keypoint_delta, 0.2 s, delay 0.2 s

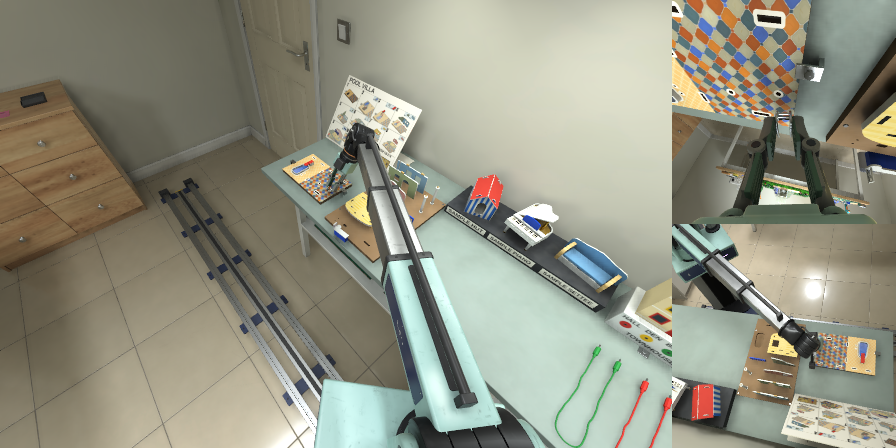R -15 744 823, -45 88 -16, 67 22 -71, 19. Base. Camera 789, 0 77 64, 100 0 0

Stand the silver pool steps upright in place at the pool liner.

R490499497495493523473495559 B500500500
